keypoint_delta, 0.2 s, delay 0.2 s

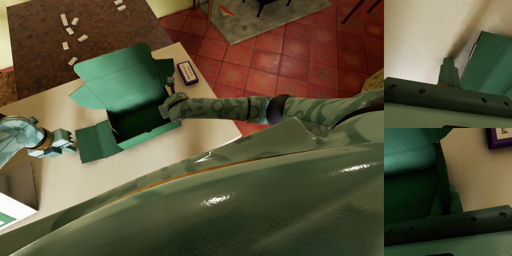R -85 596 351, -23 83 52, 89 -4 46, 9. L -463 614 164, 3 100 2, 89 -4 45, 0. Base. Camera 628, 0 92 39, 100 0 0

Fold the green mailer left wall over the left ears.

R497508499519500510503498501 L504500507502499502502500502 B500500500
